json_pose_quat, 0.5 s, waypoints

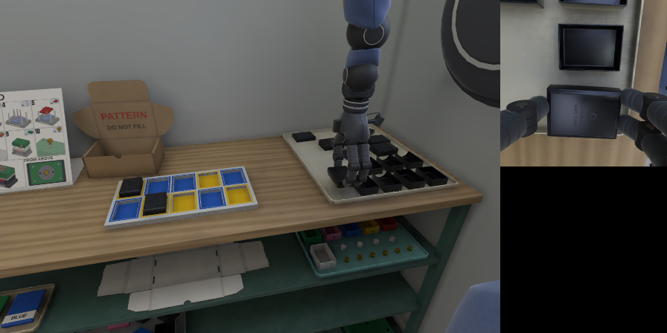R -83 -720 67, 0 -1 -100, 8 100 -1, 72, tips 0 -47 176, 15 47 178, -15 47 178. Base. Camera 337 -80 498, -20 -85 -49, -97 24 -2
{"arm": {"position": [-0.083, -0.720, 0.067], "rotation": [0.000, 0.042, 0.999, -0.003], "gripper": 0.072, "thumb": [0.000, -0.047, 0.176], "index": [0.015, 0.047, 0.178], "middle": [-0.015, 0.047, 0.178]}, "base": [0.000, 0.000, 0.000]}

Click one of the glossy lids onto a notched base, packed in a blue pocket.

{"arm": {"position": [0.079, -0.799, 0.086], "rotation": [0.000, 0.033, 0.999, -0.001], "gripper": 0.057, "thumb": [0.000, -0.021, 0.170], "index": [0.015, 0.025, 0.175], "middle": [-0.015, 0.025, 0.174]}}
